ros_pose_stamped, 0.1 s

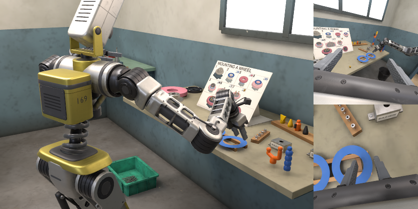R 482 -438 68, 46 -19 -87, -38 -93 0, 40. L 396 199 348, 38 -92 -7, -92 -38 -4, 110. Base. Camera -778 -936 619, 76 57 -30, 60 -80 0
right_pose: {position: {x: 0.4825, y: -0.4382, z: 0.0683}, orientation: {x: 0.948, y: -0.186, z: 0.255, w: 0.050}}
right_gripper: {position: 0.0399}
left_pose: {position: {x: 0.3960, y: 0.1989, z: 0.3483}, orientation: {x: 0.600, y: -0.418, z: 0.573, w: 0.369}}
left_gripper: {position: 0.1100}
base: {forward: 0.0000, left: 0.0000, turn_left: 0.000}

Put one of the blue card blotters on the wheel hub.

right_pose: {position: {x: 0.4834, y: -0.4377, z: 0.0653}, orientation: {x: 0.947, y: -0.186, z: 0.255, w: 0.049}}
left_pose: {position: {x: 0.3960, y: 0.1988, z: 0.3483}, orientation: {x: 0.600, y: -0.418, z: 0.573, w: 0.369}}
